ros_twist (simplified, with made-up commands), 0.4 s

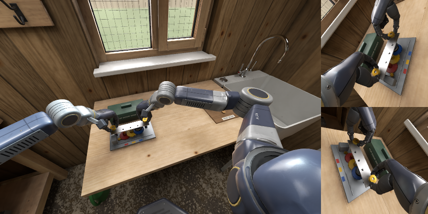R 505 -70 85, 0 0 -100, 78 62 0, 18, tips 14 30 124, 24 65 125, 6 63 124, -10 41 57, -22 41 52. L 503 96 86, 0 1 -100, -77 64 0, 18, tips 15 -31 124, 24 -64 126, 5 -64 125, -10 -41 57, -21 -40 52. Base. Head -18 43. Camera 113 -25 544, 69 -23 -69, -31 -95 0

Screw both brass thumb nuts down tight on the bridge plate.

right_twist: {linear: {x: 0.001, y: 0.000, z: -0.001}, angular: {x: 0.00, y: 0.00, z: -1.71}}
right_gripper: {position: 0.003}
right_thumb: {thumb_x: 0.000, thumb_y: 0.000, thumb_z: 0.000}
right_index: {index_x: 0.000, index_y: 0.000, index_z: 0.000}
right_middle: {middle_x: 0.000, middle_y: 0.000, middle_z: 0.000}
right_ring: {ring_x: 0.000, ring_y: 0.004, ring_z: -0.001}
right_little: {little_x: -0.001, little_y: 0.002, little_z: -0.002}
left_twist: {linear: {x: 0.001, y: 0.002, z: 0.000}, angular: {x: 0.01, y: 0.00, z: -1.61}}
left_gripper: {position: 0.003}
left_thumb: {thumb_x: 0.000, thumb_y: 0.003, thumb_z: 0.001}
left_index: {index_x: 0.000, index_y: 0.000, index_z: 0.000}
left_middle: {middle_x: 0.000, middle_y: 0.000, middle_z: 0.000}
left_ring: {ring_x: -0.002, ring_y: -0.002, ring_z: -0.003}
left_little: {little_x: 0.000, little_y: 0.000, little_z: 0.000}
cmd_vel: {linear: {x: 0.000, y: 0.000}, angular: {z: 0.000}}
head: {pan: 0.00, tilt: 0.00}
